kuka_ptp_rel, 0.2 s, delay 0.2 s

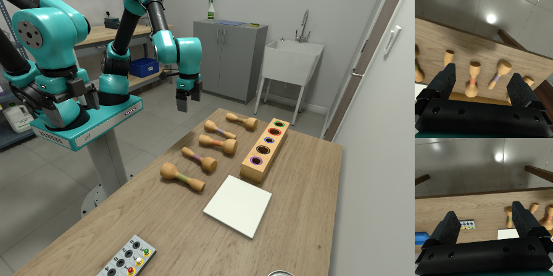R joints -2 8 115 -23 60 15, 477 -361 250, 0 0 -100, 0 100 0, 94. L joints -31 43 92 -21 57 44, 618 -15 161, 0 0 -100, 0 100 0, 94. Camera 980 -654 524, -33 74 -59, 90 42 4

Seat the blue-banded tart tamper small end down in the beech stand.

L: PTP_REL {A1 1.22, A2 0.99, A3 -1.17, A4 -0.28, A5 -0.17, A6 -2.01}
L: GRIP(52.6)
